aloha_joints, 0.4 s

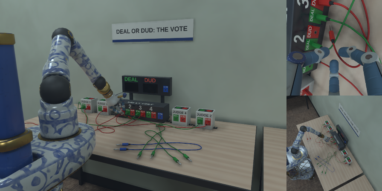R joints -39 50 -30 104 -41 3 -95, 644 80 78, 57 -20 -80, -75 27 -60, 19, tips 0 -19 146, 15 9 146, -15 8 146. Torso joints 506. Base. Camera -575 -671 489, 88 43 -21, 44 -90 -2
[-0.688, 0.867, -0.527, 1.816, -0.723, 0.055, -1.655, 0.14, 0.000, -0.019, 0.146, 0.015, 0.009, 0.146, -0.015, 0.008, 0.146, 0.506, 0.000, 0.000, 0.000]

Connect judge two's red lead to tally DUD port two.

[-0.592, 0.936, -0.421, 1.671, -0.671, 0.204, -1.627, 0.14, 0.000, -0.019, 0.146, 0.016, 0.009, 0.147, -0.016, 0.009, 0.146, 0.506, 0.000, 0.000, 0.000]
